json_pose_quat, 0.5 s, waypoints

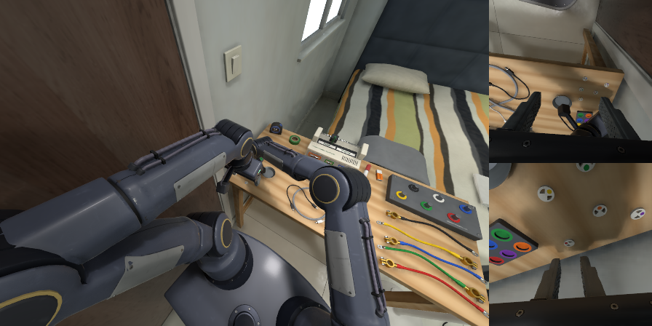R 444 380 40, 20 54 -82, -94 34 0, 25. L 264 232 212, 26 3 -97, -14 99 0, 76. Camera 30 49 665, 48 39 -79, 63 -78 0
{"right": {"position": [0.444, 0.380, 0.040], "rotation": [0.245, -0.549, 0.781, 0.171], "gripper": 0.025}, "left": {"position": [0.264, 0.232, 0.212], "rotation": [0.130, -0.070, 0.989, 0.008], "gripper": 0.076}}

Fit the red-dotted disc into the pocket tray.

{"right": {"position": [0.444, 0.378, 0.041], "rotation": [0.245, -0.548, 0.781, 0.171]}, "left": {"position": [0.264, 0.230, 0.212]}}
